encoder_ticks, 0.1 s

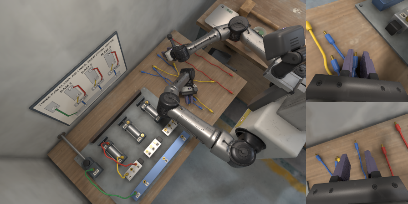R joints 82 20 -98 87 39 -73 -92, 664 -71 117, 67 -11 -73, -16 -99 0, 35. L joints 80 6 -118 85 117 -105 37, 360 61 26, -62 55 -56, 67 74 -2, 19. Torso joints 284. Base. Camera 287 495 1170, 20 -23 -95, -75 -66 0
2984,2280,933,3038,2494,1216,1002,35,2963,2111,708,3020,3382,855,2467,19,284,0,0,2048

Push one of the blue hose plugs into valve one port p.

2985,2280,934,3037,2496,1216,1000,35,2962,2111,704,3020,3373,864,2474,0,283,0,0,2048
